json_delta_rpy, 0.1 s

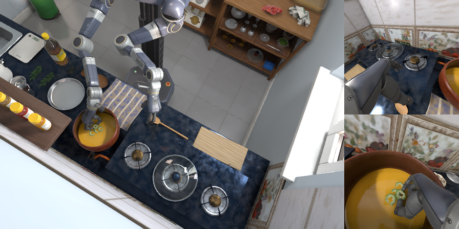R 727 -16 75, 16 33 -93, 89 -45 0, 16, tips 17 24 107, 17 67 108, 6 45 64, -10 42 58, -22 41 53. L 588 267 251, 29 -29 -91, -71 -70 0, 86, tips 15 4 124, 24 -97 125, 6 -97 126, -10 -40 66, -21 -39 59. Base. Camera 958 484 1386, -35 -7 -93, -37 93 7

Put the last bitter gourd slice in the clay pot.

{"right": {"grip": 0.19, "thumb": {"thumb_x": -0.1, "thumb_y": -1.0, "thumb_z": 0.2}, "index": {"index_x": -0.1, "index_y": 2.9, "index_z": 0.0}}, "left": {"grip": 0.90}}
